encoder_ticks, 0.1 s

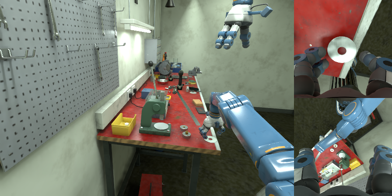R joints -49 19 -18 57 -13 115 -64, 370 -78 538, 0 0 -100, 0 100 0, 115, tips 0 -72 116, 15 70 117, -15 70 117. L joints -36 89 10 33 -27 69 113, 519 -253 39, 5 -6 -100, -42 -90 3, 62, tips 0 43 113, 15 -41 114, -15 -41 114. Torso joints 240. Camera 20 529 550, 78 -53 -33, -55 -83 1
1494,2262,1839,2693,1905,3359,1323,115,0,-72,116,15,70,117,-15,70,117,1637,3061,2157,2421,1745,2831,3339,62,0,43,113,15,-41,114,-15,-41,114,240

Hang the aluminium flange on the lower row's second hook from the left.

1494,2262,1839,2693,1905,3360,1323,115,0,-72,116,15,70,117,-15,70,117,1641,3063,2156,2426,1745,2823,3338,63,0,44,113,15,-42,115,-15,-42,115,240
